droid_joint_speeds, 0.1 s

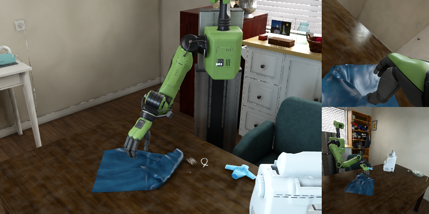R joints 35 24 88 -91 27, 615 -386 107, -1 -7 -100, 81 -59 4, 56, tips 15 11 124, 21 82 125, 4 82 126, -12 83 122. Torso joints 592. Camera 1775 -226 857, -90 -5 -42, -5 100 -2

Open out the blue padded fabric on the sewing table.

[-0.04, -0.03, -0.03, 0.07, 0.13, 0.42, 0.000, 0.000, 0.000, 0.000, -0.010, 0.000, 0.000, 0.000, 0.000, 0.004, -0.014, 0.005, -0.001]
